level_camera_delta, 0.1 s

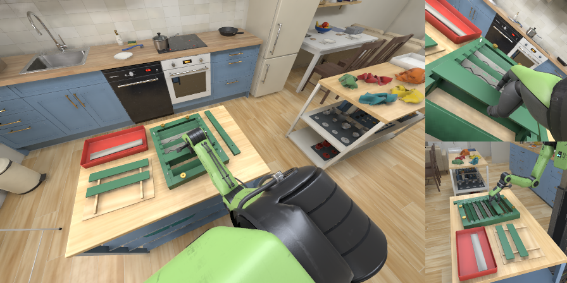R -125 634 449, 1 100 0, -46 1 89, 26, tips 15 19 124, 15 75 125, 6 44 63, -10 42 56. Base. Head -35 52. Camera 704, 0 79 62, 100 0 0

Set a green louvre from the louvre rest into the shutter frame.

R500511500500500500485t501512498i501488498m500500500r500500500 B500500500 E500500
